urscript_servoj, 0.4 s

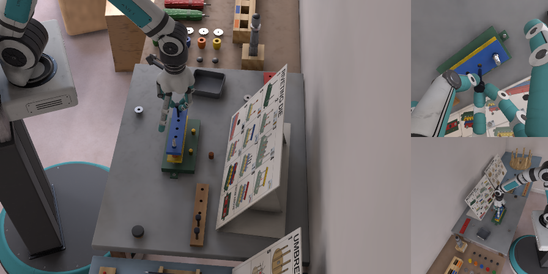R joints 26 13 124 0 43 -2, 440 -188 165, 0 -1 -100, 92 -40 0, 11, tips 0 -13 146, 90 -29 144, 8 11 146, -8 11 146, -100 -33 140. Torso joints 686. Base. Camera 191 -1216 1346, 19 59 -79, 95 -31 0
servoj([0.4590, 0.2356, 2.1593, -0.0076, 0.7455, -0.0425])
rq_move(237)
set_thumb([0.000, -0.013, 0.146])
set_index([0.090, -0.029, 0.144])
set_middle([0.008, 0.011, 0.146])
set_ring([-0.008, 0.011, 0.146])
set_little([-0.100, -0.033, 0.140])
set_torso([0.686])
set_base([0.000, 0.000, 0.0000])

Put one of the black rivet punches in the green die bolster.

servoj([0.4598, 0.2497, 2.1618, -0.0007, 0.7301, -0.0479])
rq_move(255)
set_thumb([0.000, -0.002, 0.140])
set_middle([0.002, 0.003, 0.141])
set_ring([-0.003, 0.004, 0.141])
set_base([0.000, 0.000, 0.0001])
